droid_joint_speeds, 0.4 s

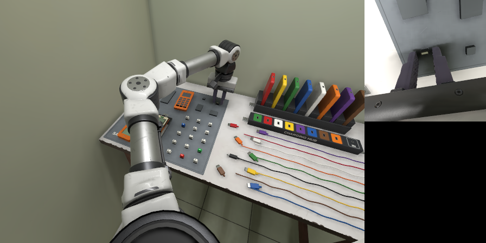R joints -6 96 92 73 84 90 149, 770 -320 21, 0 0 -100, 60 80 0, 23. Torso joints 525. Base. Camera 247 -20 514, 66 -17 -74, -25 -97 0

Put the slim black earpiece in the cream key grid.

[0.00, 0.00, 0.00, 0.00, 0.00, 0.00, 0.00, 0.93, 0.000, 0.000, 0.000, 0.000]
